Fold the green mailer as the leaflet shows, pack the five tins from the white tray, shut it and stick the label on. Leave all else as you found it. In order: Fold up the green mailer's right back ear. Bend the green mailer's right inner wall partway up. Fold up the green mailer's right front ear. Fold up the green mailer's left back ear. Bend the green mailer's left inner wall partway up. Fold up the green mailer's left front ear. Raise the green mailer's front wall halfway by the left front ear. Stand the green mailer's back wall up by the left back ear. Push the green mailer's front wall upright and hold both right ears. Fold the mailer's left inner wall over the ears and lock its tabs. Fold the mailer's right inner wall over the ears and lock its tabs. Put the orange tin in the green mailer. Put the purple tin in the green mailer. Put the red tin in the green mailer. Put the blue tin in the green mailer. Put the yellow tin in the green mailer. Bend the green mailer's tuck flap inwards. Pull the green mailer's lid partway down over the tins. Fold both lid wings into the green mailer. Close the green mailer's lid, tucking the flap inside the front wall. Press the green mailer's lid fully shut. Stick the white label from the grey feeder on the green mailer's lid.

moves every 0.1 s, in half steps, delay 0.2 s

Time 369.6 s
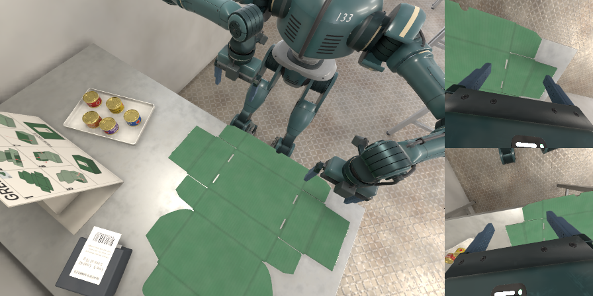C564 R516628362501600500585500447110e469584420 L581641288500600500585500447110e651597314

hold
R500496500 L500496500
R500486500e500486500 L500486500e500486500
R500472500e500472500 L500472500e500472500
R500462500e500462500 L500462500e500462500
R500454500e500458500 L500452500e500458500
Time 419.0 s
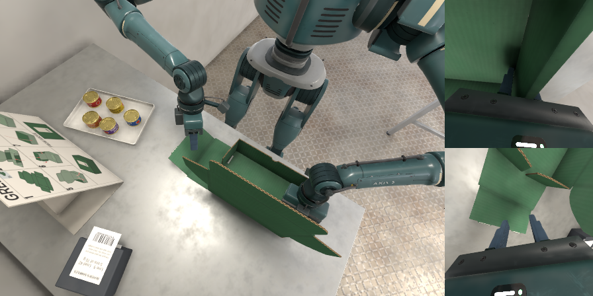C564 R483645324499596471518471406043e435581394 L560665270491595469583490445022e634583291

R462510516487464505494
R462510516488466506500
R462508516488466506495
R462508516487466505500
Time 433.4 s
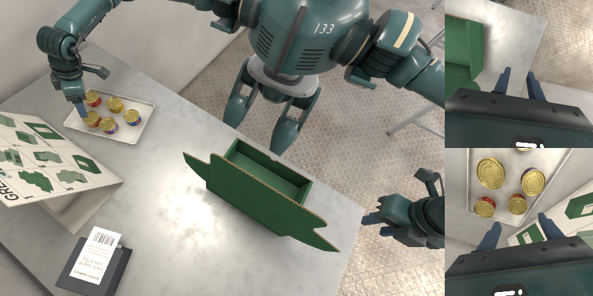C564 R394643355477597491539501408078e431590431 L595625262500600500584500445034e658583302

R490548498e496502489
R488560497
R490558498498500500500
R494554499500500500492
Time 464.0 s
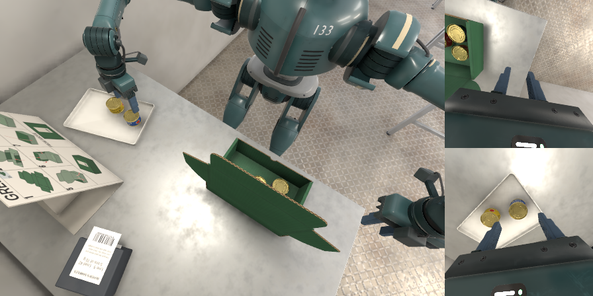C564 R428643359494600494574500433078e433590437 L595625262500600500584500445034e658584302

R491550496
R489558495498500502500
R492558498
R496554499500500500492
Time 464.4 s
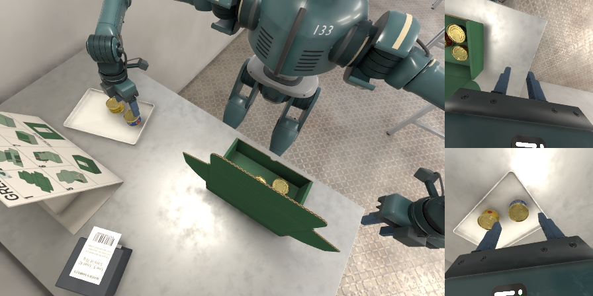C564 R427650358493600494574501433078e433591437 L595625262500600500584500445034e658584302

R498544500
R500536500
R500520500
hold
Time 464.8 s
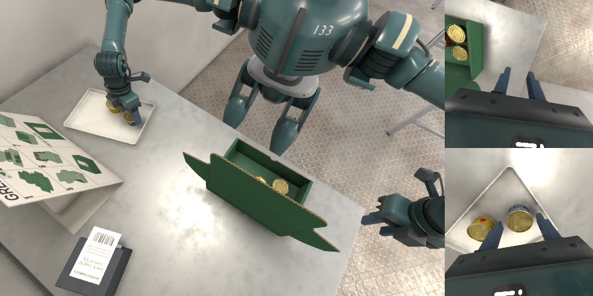C564 R426662358493600494575501433070e432594435 L595625262500600500584500445034e658584302

hold
R500500500500502500472
hold
hold
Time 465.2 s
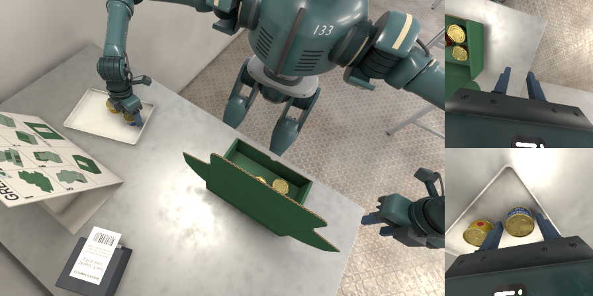C564 R426664358493600493574501433066e432594435 L595625262500600500584500445034e658584302

hold
hold
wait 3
R500474500
R504448499500498500500
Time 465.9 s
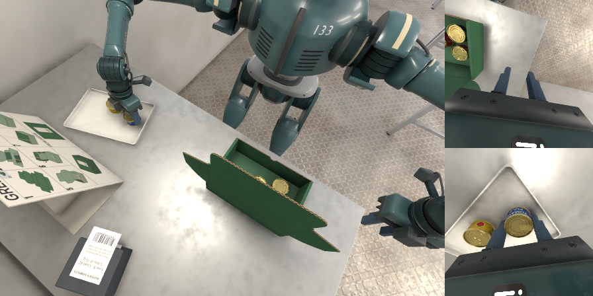C564 R426664358493600493574501433051e432594435 L595625262500600500584500445034e658584302

R523428491
R543426481500496500500e494484488
R568444470500494500500
R586468462500492500500
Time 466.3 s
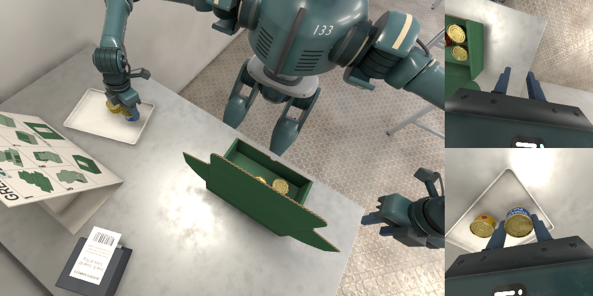C564 R429652356493600493575500434051e432591434 L595625262500600500584500445034e658584302

R593480459500492500500
R596480458500492500500
R596482458500492500500
R596482458500490500500
